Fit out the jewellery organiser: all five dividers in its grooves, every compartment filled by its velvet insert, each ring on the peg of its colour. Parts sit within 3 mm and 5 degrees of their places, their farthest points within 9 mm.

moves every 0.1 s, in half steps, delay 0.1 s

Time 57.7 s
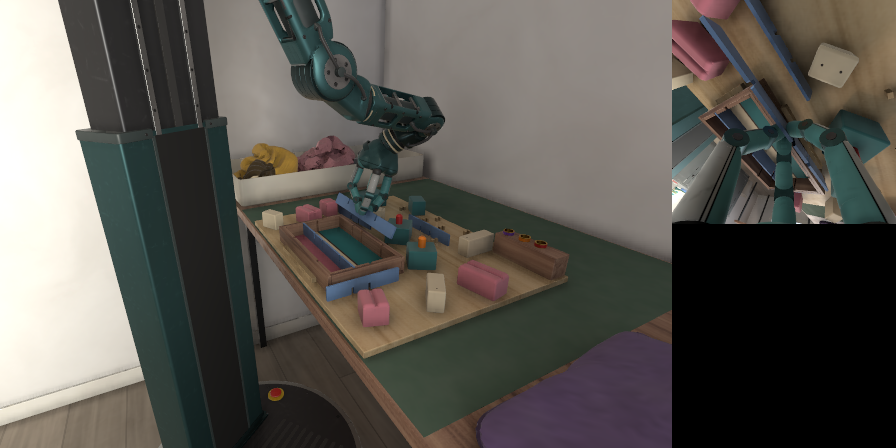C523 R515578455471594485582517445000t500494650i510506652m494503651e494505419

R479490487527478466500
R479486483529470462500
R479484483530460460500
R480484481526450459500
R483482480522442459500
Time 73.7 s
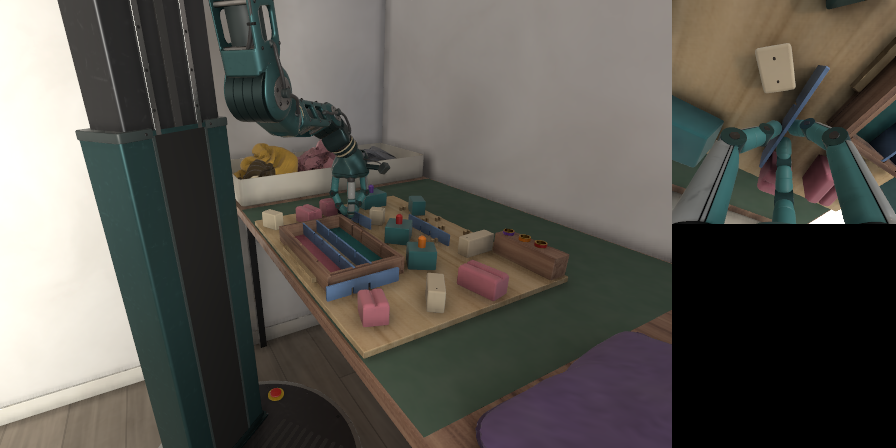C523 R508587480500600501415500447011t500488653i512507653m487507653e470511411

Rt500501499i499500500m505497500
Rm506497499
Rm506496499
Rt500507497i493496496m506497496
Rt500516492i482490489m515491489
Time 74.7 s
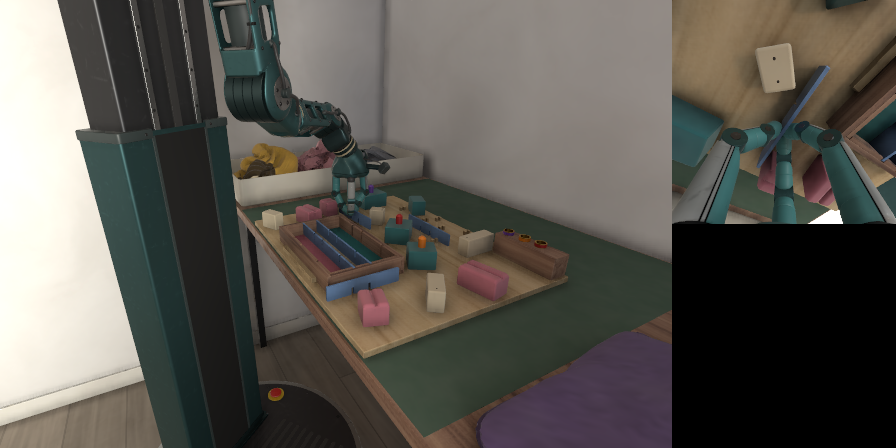C523 R508587480500600501415500447000t500489653i506503650m494503651e470511411

R500470500
R500462500
R501460498m523485481
R500466500m522485481
R500476500m522485481
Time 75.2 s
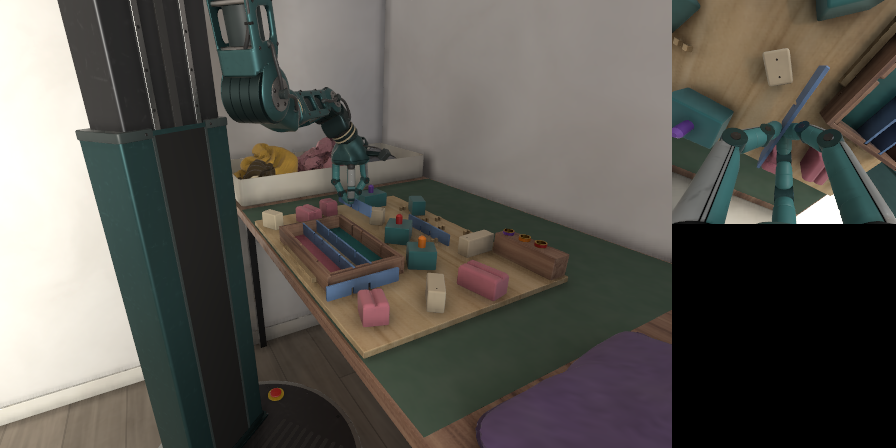C523 R508578479500600501415501447000t500489653i506503650m494503651e469511409

R500488500m522485481
R500496500m522485482
Rt501526484m522485482
Rt501526484m522485482
Rt501526484m521485482
Rm521485482
Rt501526484m521484483
Rt501526484i476485480m521484483
Rt501526484i476485480m521484483
R500496496498502499500t501526484i476485480m520484483
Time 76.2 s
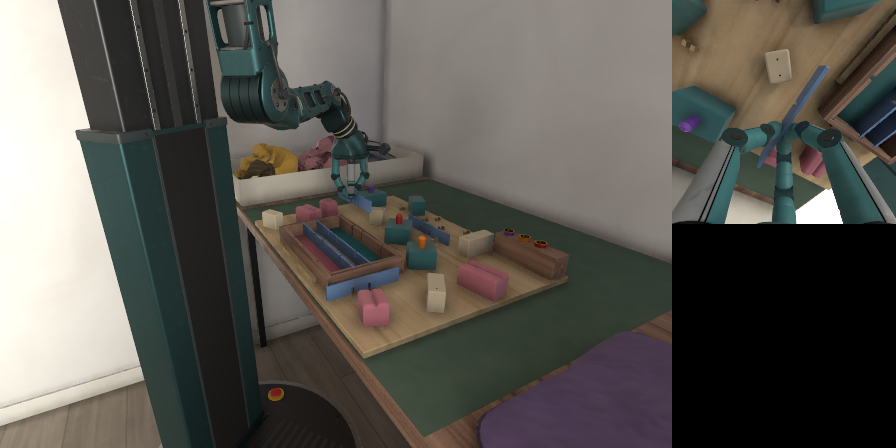C523 R508576480500600501415500447000t500489653i506503650m494503651e469511409

R500492489498508499500t501526483m520484482
R501492468500524500500t501526483m520484482
R500496437500546500500t501526484m520484483
R500498407498568499500t501526483m520484483
R500500387496584498500t501526483m520484483
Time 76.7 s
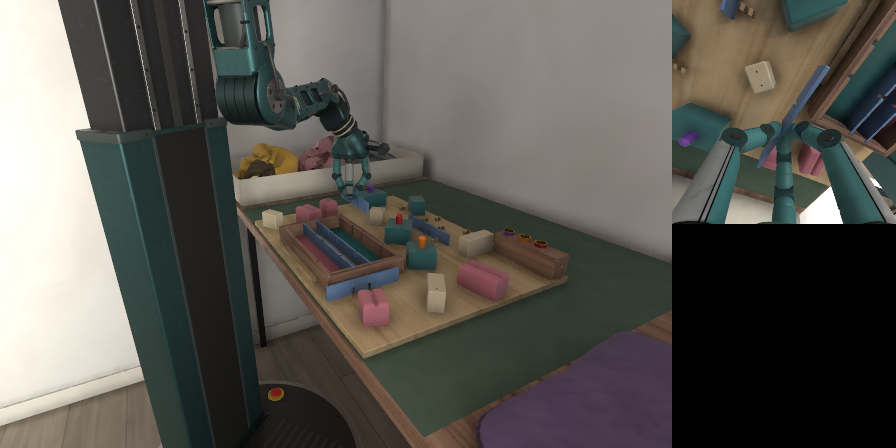C523 R508574473500600500407500464000t500489653i506503650m494503651e467512405

R500500376496592498500t501526484i476485480m519484484
R502500373496594498500t501526484i476485480m519484484
R502500373497596497500t501526484i476485480m519484484
R501502374497596497500t501526484i476484480m519484484
R502504382497588497500t501526484i476484480m519484484
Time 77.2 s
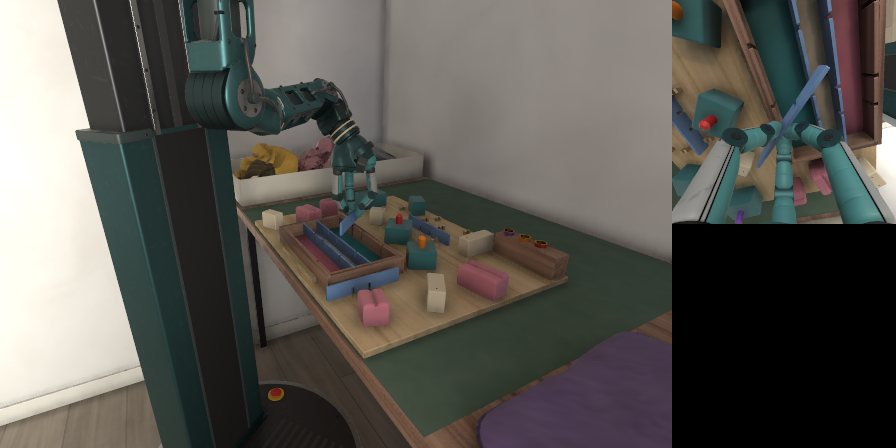C523 R509574440501600498410502544000t500489653i506503650m494503651e460511391

R500510396496578498500t501526483i476484479m519484484
R498512421496558498500t501526483i476484479m518483484
R500510454496534498500t501526483i476483479m518483484
R500506480498516499500t501526484i476483479m518483485
Rt501526484i476483479m518484485
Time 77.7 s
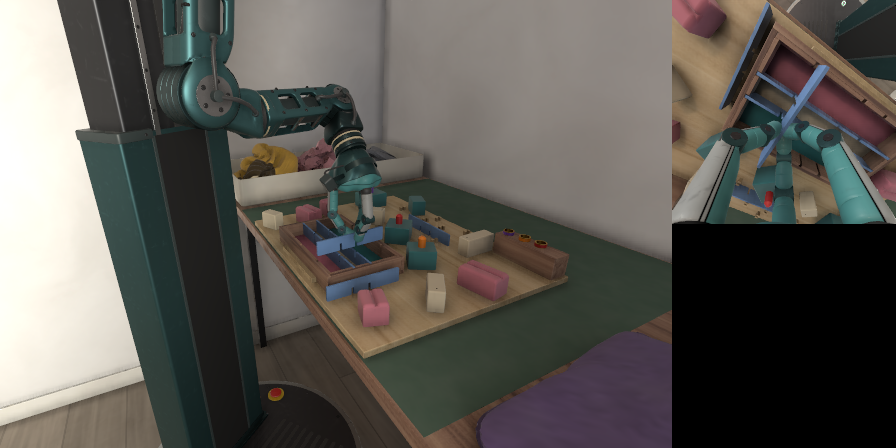C523 R509576416502600496452504588000t500489653i506503650m494503651e453510388

Rt501526484i476483479m518484485
Rt501526483i476483478m517484485
Rt501526483i476483478m517484485
Rt502526483i476483478m517484485
Rt502526484i476482478m517484486
Rt502526484i476482478m516484486
Rt502526484i476482478m516484486
Rt502526483i476482477m516484486
R501504498t502526483i476482477m516484486
R501506498502502501500t502526484i476482478m515484487
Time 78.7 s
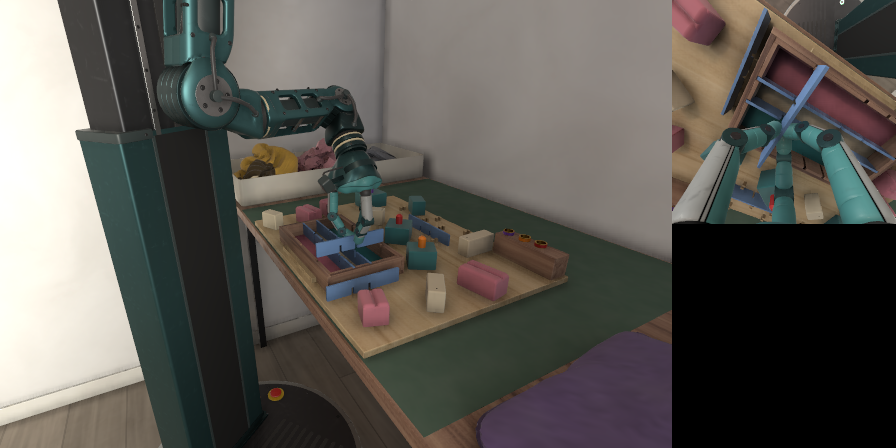C523 R509577416502600496454504589000t500489653i506503650m494503651e453510388

R500506500t502526483i476482477m515484487
R500504500t500525484i476486480m525485478
R500506500
R500510500
R500514500
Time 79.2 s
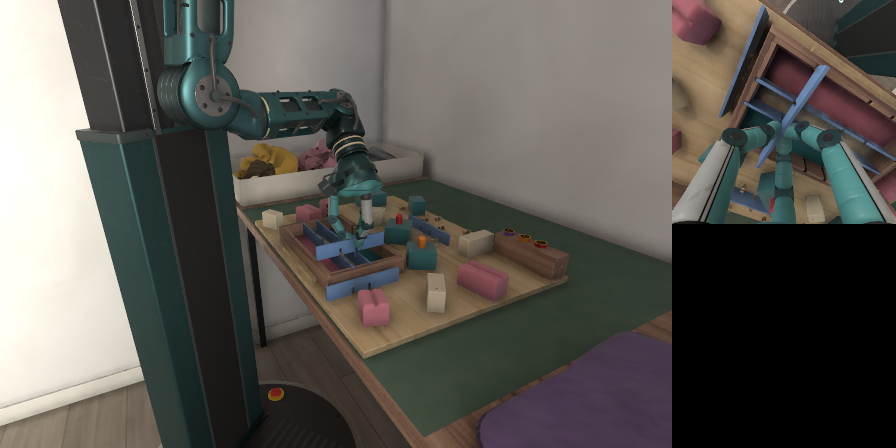C523 R509578416501600497455503589000t500489653i506503650m495503651e453510389

R502514501
R501512498
R501510498t500525485m525486479
hold
hold
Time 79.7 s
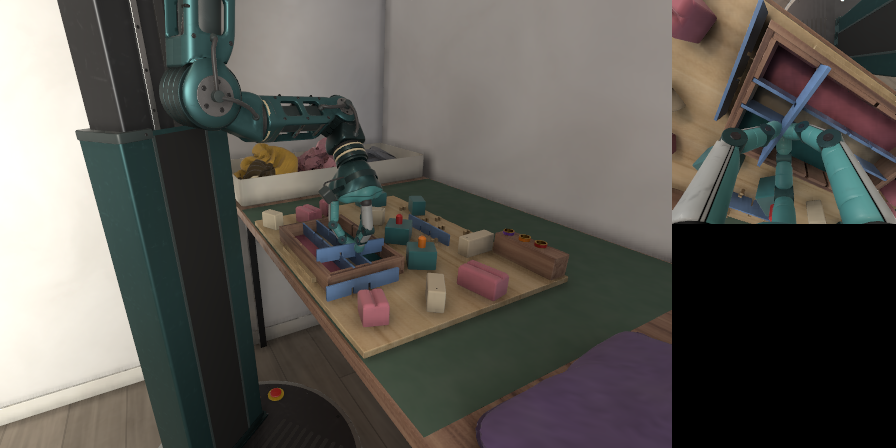C523 R509581416501600497455503589000t500489653i506503650m495503651e453510389

hold
Rt500513493i487492491m514492491
R500500500t500500499i499500500m501500500
Rt500499500i501500500m499500500
Rt500499500i501501500m499501500
Rt500499499i502501499m498501499
Rt500498499m498501499
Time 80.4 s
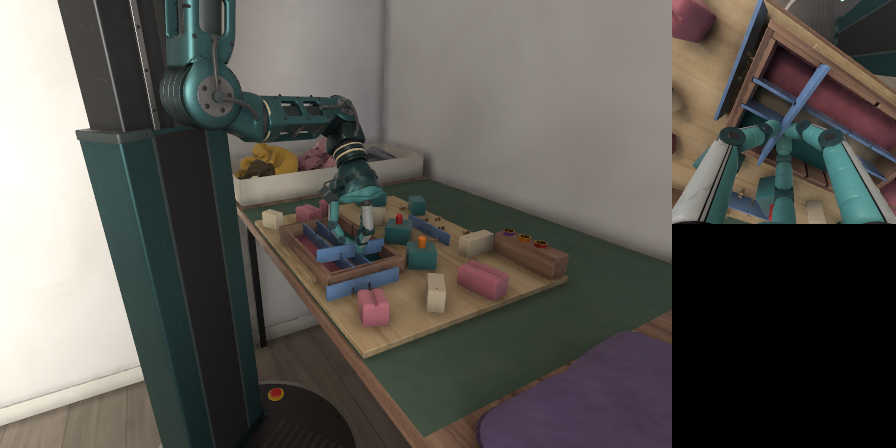C523 R509581416501600497455503589004t500486653i508504651m493504652e454510389

Rt500492500i509505501m490506500
Rt500488500i515509502m485509501
Rt500491500i512507502m487507501
Rt500496500i507504501m493504501
hold
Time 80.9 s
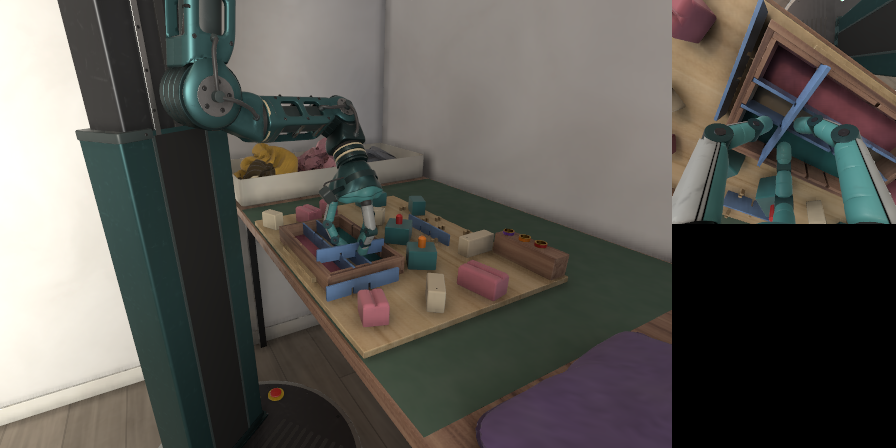C523 R509581416501600497455503589032t500475653i520512652m479512652e453510389

Rt500501500
R500498500
R500492500m501500500
R501484498
R498478499
R499478497
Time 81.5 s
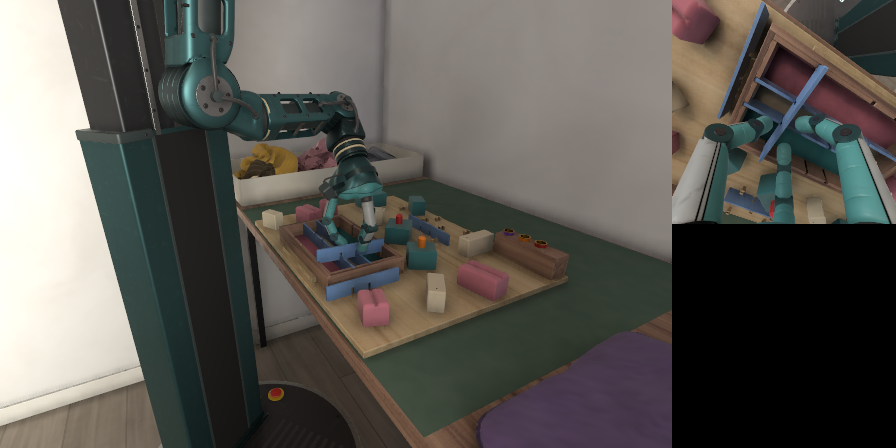C523 R509579416501600497455503589032t500476653i521512652m479512652e453510389

R500480496502500501500
R499488487
R496498479504500502500
R497502477504500502500
R498502484504500502500
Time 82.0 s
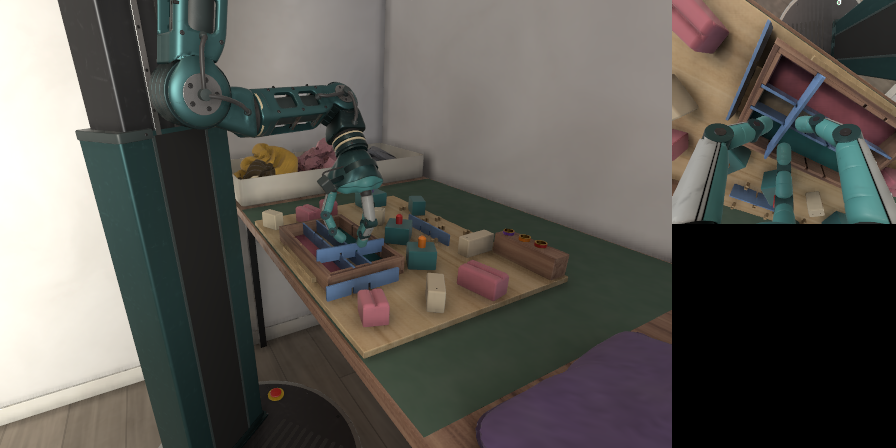C523 R508576412500600499455501589032t500476653i521512652m479512652e450510387

R499504491
R499508497
R500512500
R500516500
R500520500
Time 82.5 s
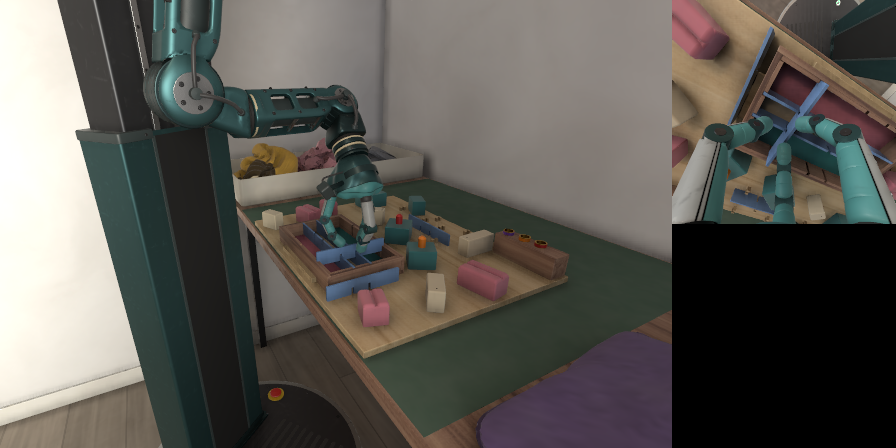C523 R508577411499600500455500589032t500476653i521512652m479512652e448509387

R500522500
R500520500
R501518498i500500501
R501512498
Rm499501501
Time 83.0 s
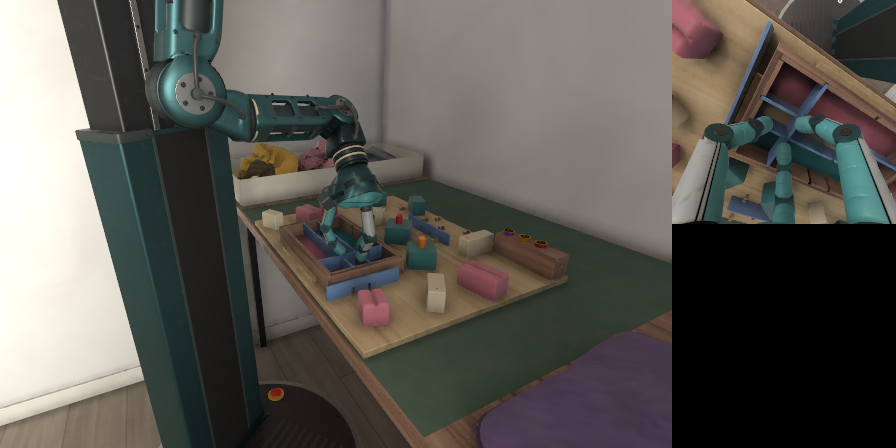C523 R508581411500600500455500589032t500476653i521512652m480512652e449509388

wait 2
R500504500i501500502
R500494500m498501502e502486501
R501482498e502474501
R503480499i501500500m499500500e500474500
R500488500i500500499m501499499
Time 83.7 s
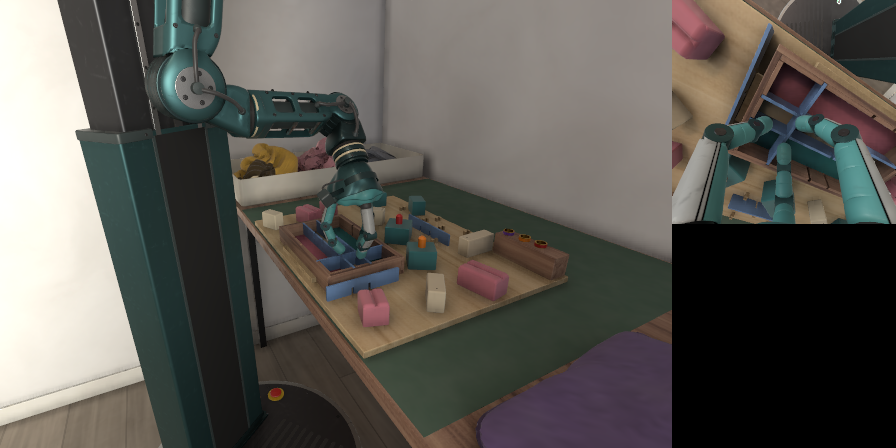C523 R508579411499600500455500589033t500476653i522512654m478513653e449507388

hold
hold
R500500500
hold
R502498501t500504500i496498500m503498500
R506488507500494500500t500506500i495497500m504497500
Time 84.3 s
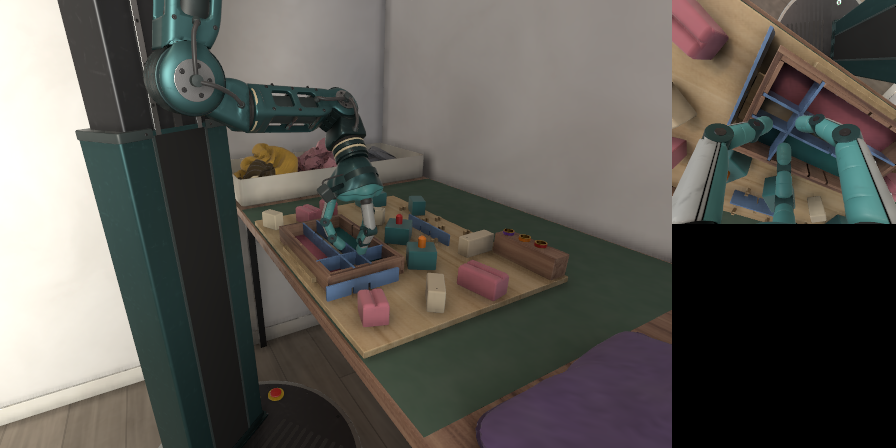C523 R508578411500600500455500589033t500476653i521512653m479512653e449505388

R515476515500484500500
R535466536500464500500t500502499i498499499m502499499
R556464558500444500500t500506497i492495496m508496496
R574476577500424500500t500501500i498499500m502499500
R582492589500412500500t500504499i495497498m504498499
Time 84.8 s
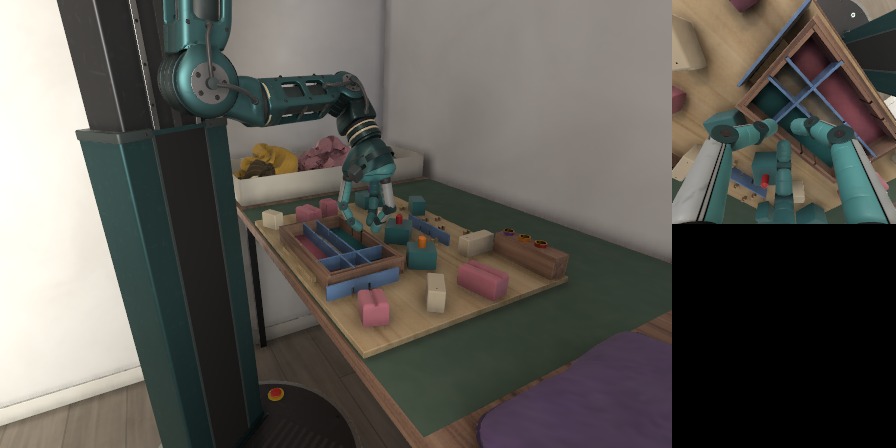C523 R517571420500600500429500570017t500483651i514508651m485508651e453506390

R587500593502408501500t500506498i492495496m508496497
R588502591503408499500t500499501i502501501m499501501
R588504591503408499500
R585514588503412499500t500495502
R574534577503424499500
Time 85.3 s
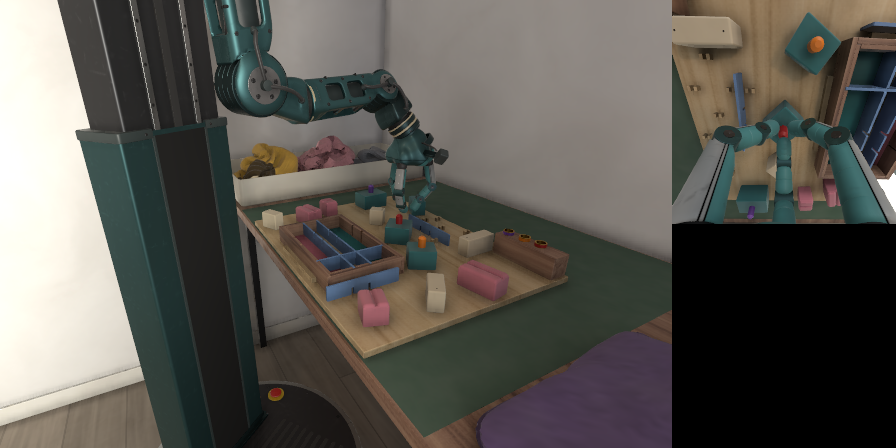C523 R540571445499600499400499493015t500484652i514508652m486508652e468508403

R559548560503440499500
R535542536503462499500
R515528515503482499500
R501514503
hold
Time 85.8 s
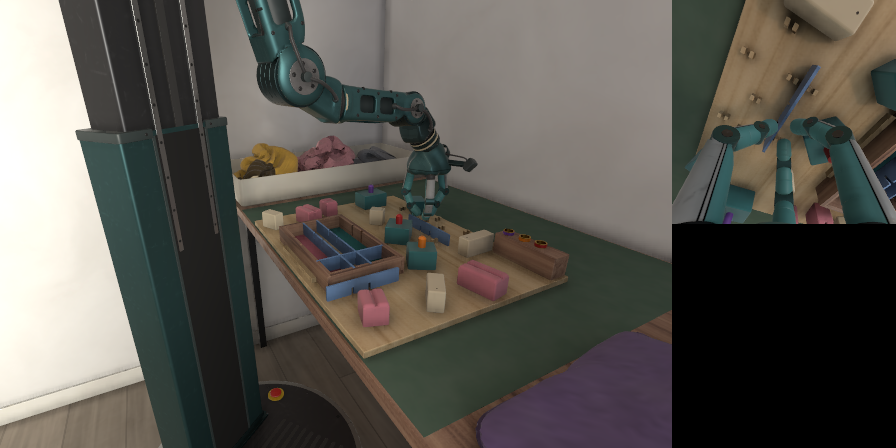C523 R551580456500600500410499456018t500482652i515509652m485509652e482505412

hold
hold
hold
R500506500
R500512500
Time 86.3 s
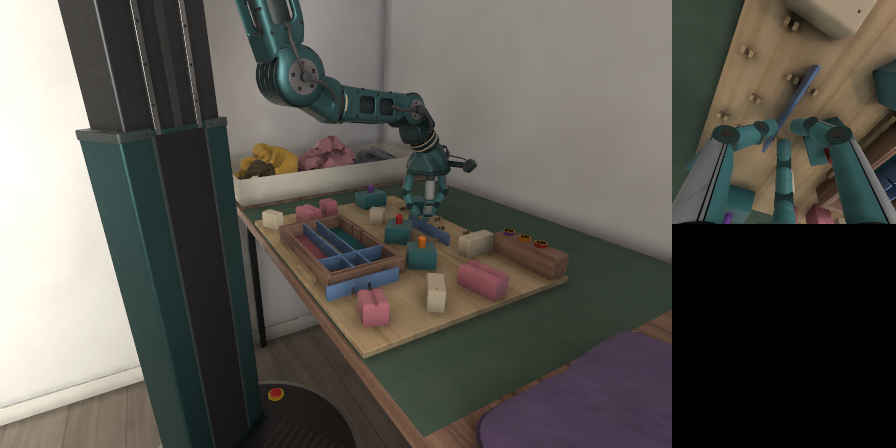C523 R551580456500600500410500456019t500482652i515509652m485509652e482505412

R500522500
R500530500
R498528499
R500518500
hold
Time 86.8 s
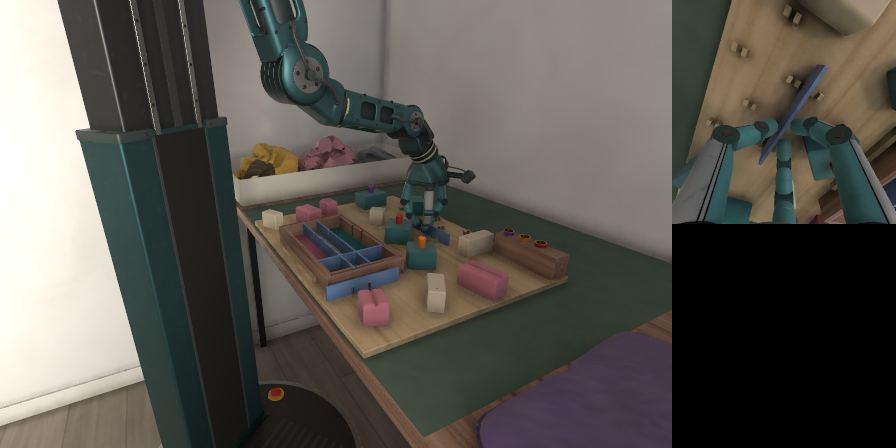C523 R551587456500600500410500456019t500482652i515509652m485509652e484504413

hold
hold
Rt500505500i496498500m504498500
hold
Ri496498500
Rt500505500i496497500m504498500
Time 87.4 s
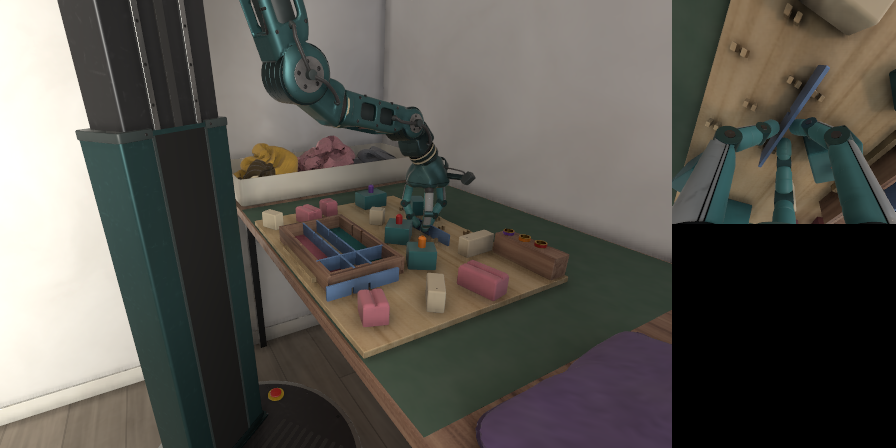C523 R551587456500600500410500456015t500485652i514508653m486508652e485504413

Rt500505500i496497500m504498500
Rt500499500i495497500m504498500
Rt500499499i500500499m505497499
Rt500499499m506497499
hold
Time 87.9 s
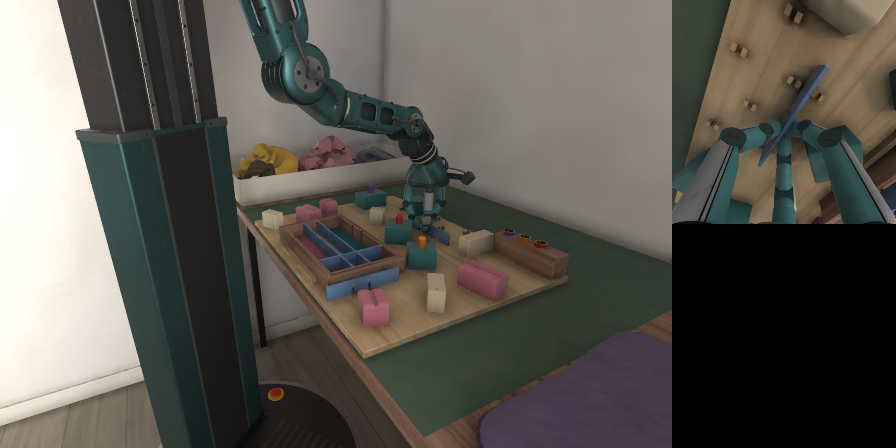C523 R551587456500600500410500456007t500486653i509505653m491505653e485504413

Rt500510496i488493494m509495494
Rt500518490i477487486m518489486
Rt500525485i471483478m525485478
R500496500
R500486500t500522486
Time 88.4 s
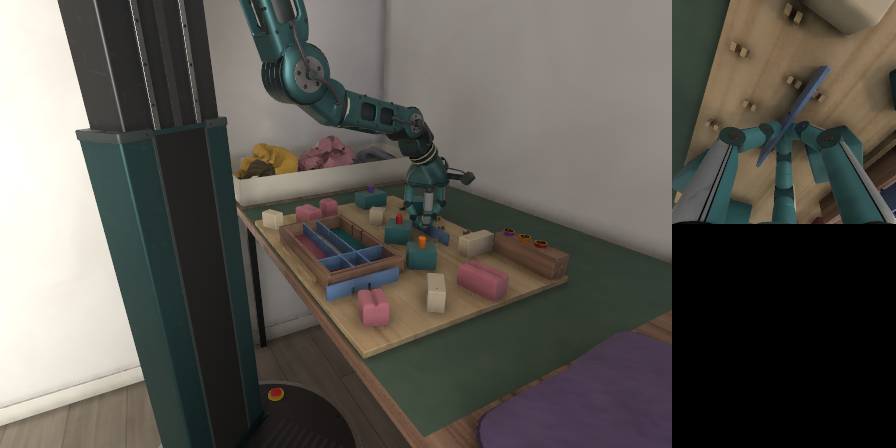C523 R551587456500600500410500456000t500488652i506503651m495503651e485504413

R500478500m525486479
R498476499
R498482499t500522487
hold
hold
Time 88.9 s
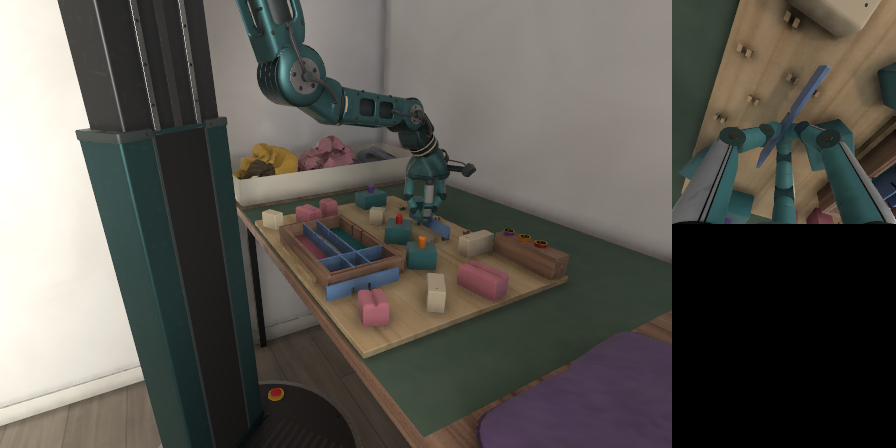C523 R551582456500600500410500456000t500489652i506503651m495503651e483505412

hold
hold
hold
R502488501500506500500
R504476502500516500500
R505452504500536500500
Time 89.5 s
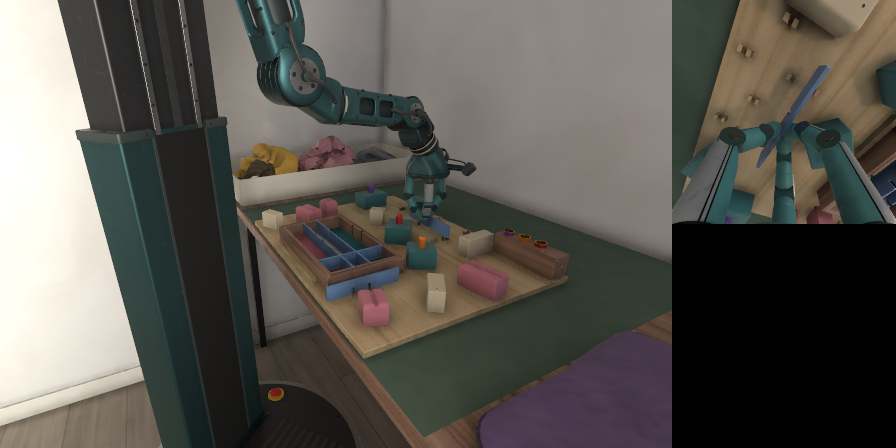C523 R551581456500600500410500457000t500489652i506503651m495503651e483505412

R506436507500556500500
R509440510500576500500
R511458511500590500500
R512478512503594499500
R511494511506596496500
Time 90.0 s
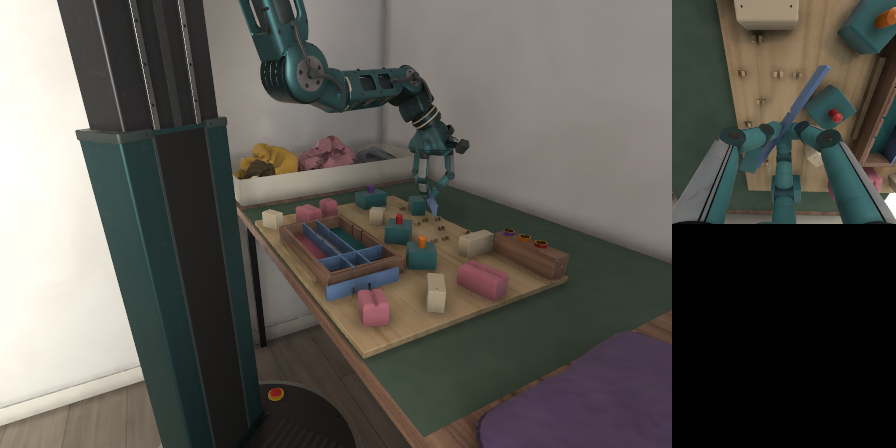C523 R553568458500600501401500512000t500489652i506503651m495503651e485504417

R509500510506596496500
R508500508508594497500
R508500508510594496500
R507500505512596497500
R505500504513596499500
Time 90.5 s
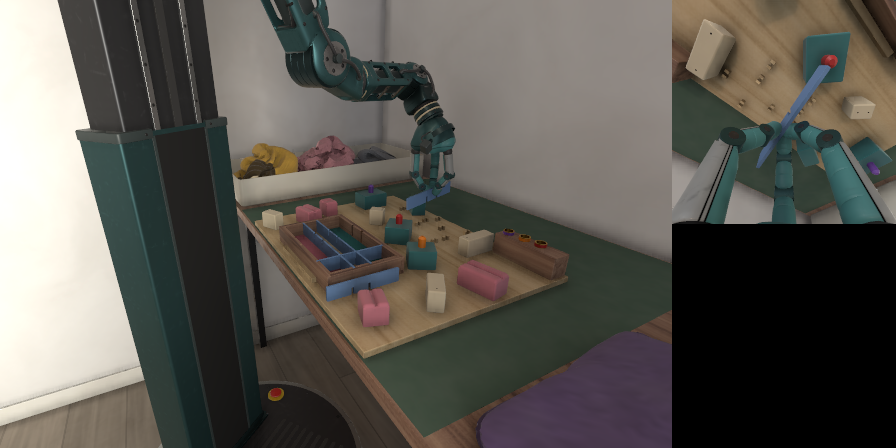C523 R555567460507600506446499584000t500489652i506503651m495503651e494498427

R505500504514594502500
R504500502516594503500
R502498501519594501500
R498498499522592500500
R495500496524592499500
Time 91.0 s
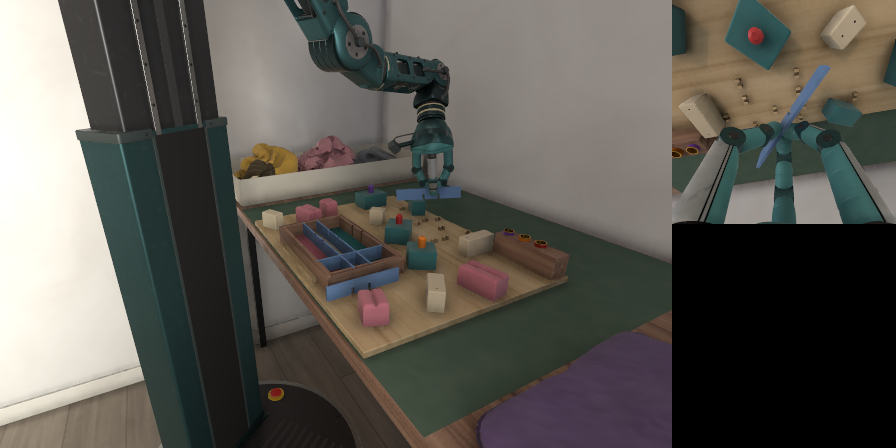C523 R556567461514598511530485594000t500489652i506503651m495503651e503492431

R487502490529592499500
R473500487532592501500
R442500478534590508500
R412500467531588513500
R385500458526590522500
